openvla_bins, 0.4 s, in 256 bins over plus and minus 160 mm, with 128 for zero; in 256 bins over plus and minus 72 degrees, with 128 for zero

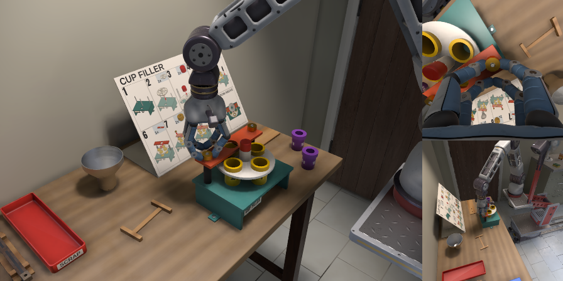R -14 22 876, 1 84 55, -96 15 -22, 18, tips 18 -16 146, 18 17 146, -18 5 142, -18 -5 142. Base. Camera 657, -1 -84 -55

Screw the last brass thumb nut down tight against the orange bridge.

139 129 126 128 196 172 5 129 127 129 128 129 129 128 129 128 128 126 129 128 128 128
